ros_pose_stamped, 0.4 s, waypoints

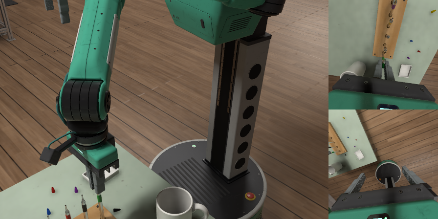R 579 12 386, 0 0 -100, 0 -100 0, 110. L 665 386 136, 1 1 -100, 17 -98 -1, 8. Camera 828 891 675, -45 -69 -56, -84 55 0
right_pose: {position: {x: 0.5786, y: 0.0119, z: 0.3858}, orientation: {x: 1.000, y: 0.000, z: -0.001, w: 0.000}}
right_gripper: {position: 0.1100}
left_pose: {position: {x: 0.6646, y: 0.3862, z: 0.1361}, orientation: {x: -0.996, y: -0.088, z: -0.005, w: 0.003}}
left_gripper: {position: 0.0080}

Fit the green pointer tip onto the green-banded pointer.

right_pose: {position: {x: 0.5784, y: 0.0127, z: 0.3856}, orientation: {x: 1.000, y: 0.000, z: -0.001, w: 0.000}}
left_pose: {position: {x: 0.6640, y: 0.3860, z: 0.1266}, orientation: {x: -0.996, y: -0.088, z: -0.006, w: 0.003}}
left_gripper: {position: 0.0000}
